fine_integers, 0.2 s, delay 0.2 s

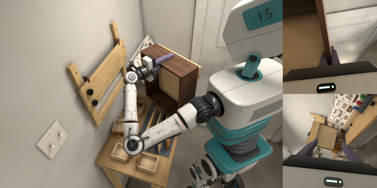R 357 -267 311, 25 96 -10, 14 -14 -98, 104. L 375 203 494, 26 -97 0, 1 0 100, 12. Base. Camera -339 582 1040, 69 -18 -70, -36 -93 -11
35654,-26724,31108,-16823,755,-3199,10404,37536,20291,49436,15639,2100,2024,1194,0,0,0

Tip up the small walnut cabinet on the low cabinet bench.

34482,-25880,29808,-16816,749,-3204,10404,37412,20237,49805,15545,2083,2035,0,-1,6,2
